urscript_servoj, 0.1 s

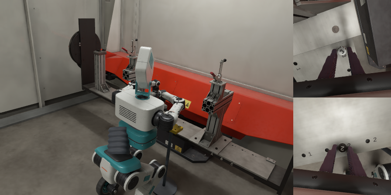R joints 91 -16 -100 52 -83 82 89, 472 134 44, 0 0 -100, -35 -94 0, 30. L joints 86 28 -89 36 89 -86 -90, 632 348 43, 0 0 -100, 99 -14 0, 30. Torso joints 51. Base. Camera -952 -945 1043, 68 61 -41, 69 -72 7
servoj([1.5831, -0.2874, -1.7437, 0.9084, -1.4532, 1.4388, 1.5453]) # right
rq_move(195) # right
servoj([1.5020, 0.4931, -1.5611, 0.6353, 1.5526, -1.5064, -1.5691]) # left
rq_move(196) # left
set_torso([0.051])
set_base([0.000, 0.000, 0.0000])

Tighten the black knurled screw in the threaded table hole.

servoj([1.5783, -0.2853, -1.7303, 0.9064, -1.4654, 1.4475, 1.0368]) # right
servoj([1.5096, 0.4922, -1.5787, 0.6345, 1.5670, -1.5042, -1.0629]) # left
set_torso([0.050])
set_base([0.000, 0.000, 0.0004])
